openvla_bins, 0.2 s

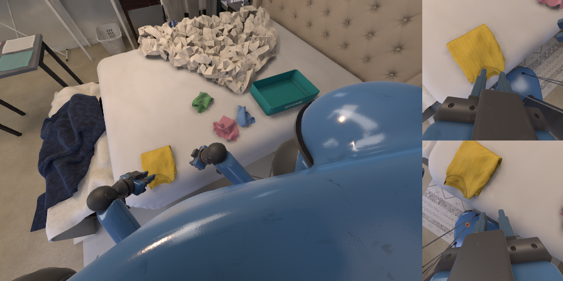R -83 96 691, -46 23 86, 41 -80 43, 27. L -288 164 652, 21 -6 98, 93 33 -18, 28. Base. Camera 809, 0 -48 -88

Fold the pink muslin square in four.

128 128 128 128 128 128 75 128 128 128 128 128 128 77 126 89 127
